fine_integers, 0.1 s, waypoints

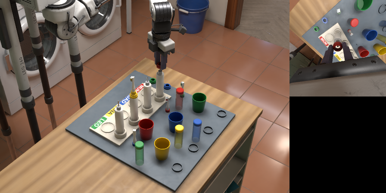R 643 104 203, 0 0 -100, 93 -36 0, 29. Base. Camera 1347 -955 1151, -45 61 -66, 81 59 -1
64307,10399,20292,25879,17791,1,2865,0,0,0

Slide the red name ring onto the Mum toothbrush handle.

64323,10431,17939,25871,17785,-2,2443,74,-45,-1
